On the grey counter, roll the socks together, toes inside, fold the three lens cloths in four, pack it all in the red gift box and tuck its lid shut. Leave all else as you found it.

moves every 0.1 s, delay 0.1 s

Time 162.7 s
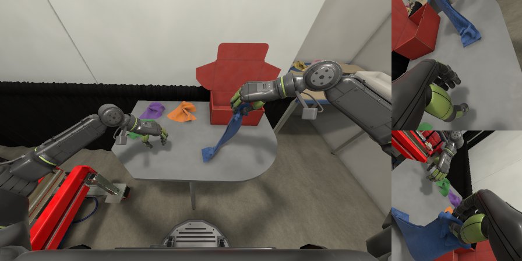C548 R541574343480593532404475512002t518542622i522561626m504558626r487552621l473555609e621561276 L456620339500600500407500464040t515481624i521425625m504426625r487425622l472423609e383582277 E500548

R517476505501498500500
R519476505
R521477505501499500500
R521476504501498500500
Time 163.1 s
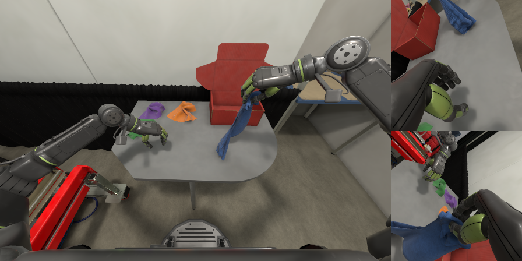C548 R547565345480592533404475510002t518542622i522561626m504558626r487552621l473555609e621559277 L456620339500600500407500464040t515481624i521425625m504426625r487425622l472423609e383582277 E500548

R522477504
R521480503
R516485502500500499500
R510490501
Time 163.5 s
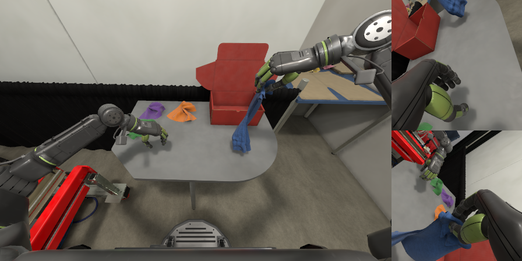C548 R557556347479592533404475509002t518542622i522561626m504558626r487552621l473555609e621556277 L456620339500600500407500464040t515481624i521425625m504426625r487425622l472423609e383582277 E500548

hold
hold
hold
hold
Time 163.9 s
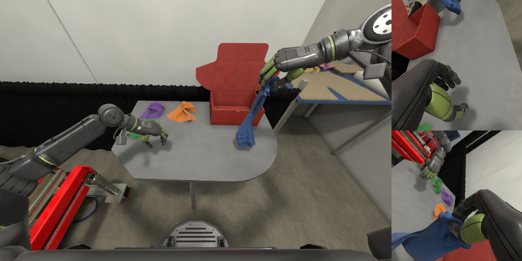C548 R558555348480592533403476508002t518542622i522561626m504558626r487552621l473555609e621555278 L456620339500600500407500464040t515481624i521425625m504426625r487425622l472423609e383582277 E500548

hold
hold
R499499498
hold
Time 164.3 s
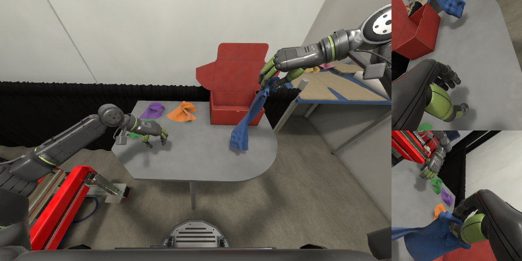C548 R558555348480592533403476508002t518542622i522561626m504558626r487552621l473555609e621555278 L456620339500600500407500464040t515481624i521425625m504426625r487425622l472423609e383582277 E500548

hold
hold
hold
hold
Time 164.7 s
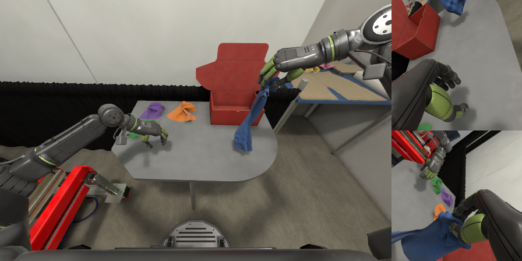C548 R558555348480592533403476509002t518542622i522561626m504558626r487552621l473555609e621555277 L456620339500600500407500464040t515481624i521425625m504426625r487425622l472423609e383582277 E500548

hold
hold
hold
hold
